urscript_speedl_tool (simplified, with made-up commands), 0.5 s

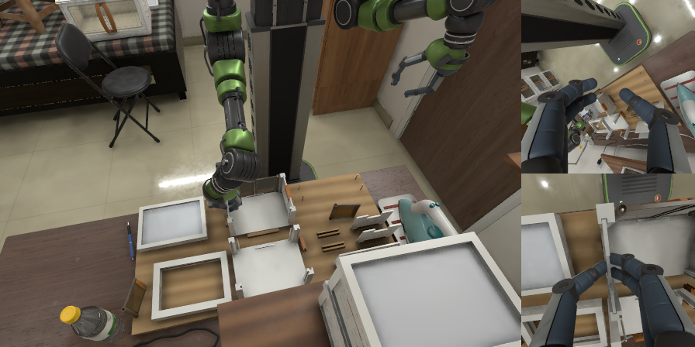R -111 743 432, 5 99 16, 98 -8 18, 0, tips 0 -7 144, 12 8 146, -12 8 146. L 384 478 651, -46 87 20, 70 49 -52, 31, tips 0 25 145, 12 -24 147, -12 -24 146. Base. Camera 842, -1 80 60, 100 1 0

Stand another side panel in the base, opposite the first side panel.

right: speedl(in_tool([0.000, 0.000, 0.000, 0.00, 0.00, 0.00]), a=5)
right: rq_move(240)
right: set_thumb([0.000, -0.039, 0.017])
right: set_index([0.000, 0.040, 0.017])
right: set_middle([0.000, 0.040, 0.016])
left: speedl(in_tool([0.000, 0.000, 0.000, 0.00, 0.00, 0.00]), a=5)
left: rq_move(192)
left: set_thumb([0.000, 0.000, 0.000])
left: set_index([0.000, 0.000, 0.000])
left: set_middle([0.000, 0.000, 0.000])
set_base([0.000, 0.000, 0.000])
